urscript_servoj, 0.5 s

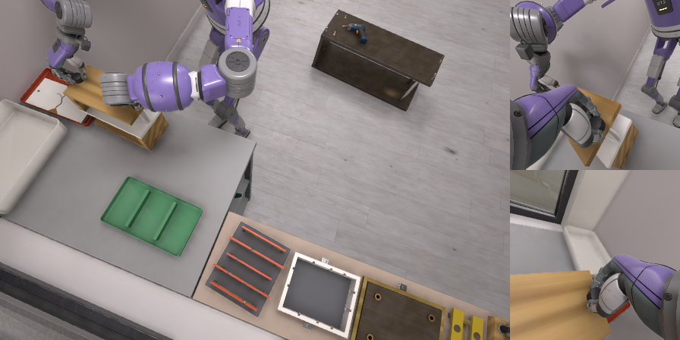R joints 119 28 -93 104 55 -95 102, 553 -69 987, 0 1 -100, 90 -44 0, 21, tips 15 30 124, 21 64 125, 4 68 125, -13 63 122. L joints 113 49 -85 91 121 -76 -66, 489 144 987, 0 0 -100, 24 97 0, 22, tips 14 -30 123, 22 -68 125, 4 -67 125, -13 -62 121. Torso joints 421. Base. Camera 621 741 1721, -28 -22 -94, -67 74 3
servoj([2.0769, 0.4828, -1.6214, 1.8207, 0.9618, -1.6635, 1.7728]) # right
rq_move(199) # right
set_thumb([0.015, 0.030, 0.124]) # right
set_index([0.021, 0.064, 0.125]) # right
set_middle([0.004, 0.068, 0.125]) # right
set_ring([-0.013, 0.063, 0.122]) # right
servoj([1.9760, 0.8580, -1.4821, 1.5831, 2.1102, -1.3251, -1.1490]) # left
rq_move(196) # left
set_thumb([0.014, -0.030, 0.123]) # left
set_index([0.022, -0.068, 0.125]) # left
set_middle([0.004, -0.067, 0.125]) # left
set_ring([-0.013, -0.062, 0.121]) # left
set_torso([0.421])
set_base([0.000, 0.000, 0.0000])

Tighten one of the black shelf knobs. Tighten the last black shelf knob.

servoj([2.0895, 0.3739, -1.6411, 1.6993, 1.0325, -1.8252, 2.0244]) # right
rq_move(238) # right
set_thumb([0.018, 0.054, 0.115]) # right
set_index([0.021, 0.049, 0.120]) # right
set_middle([0.005, 0.057, 0.121]) # right
set_ring([-0.013, 0.062, 0.122]) # right
servoj([1.9675, 0.7551, -1.4633, 1.4481, 2.1491, -1.5254, -1.4204]) # left
rq_move(235) # left
set_thumb([0.018, -0.056, 0.113]) # left
set_index([0.021, -0.049, 0.119]) # left
set_middle([0.005, -0.057, 0.122]) # left
set_base([0.000, 0.000, 0.0001])
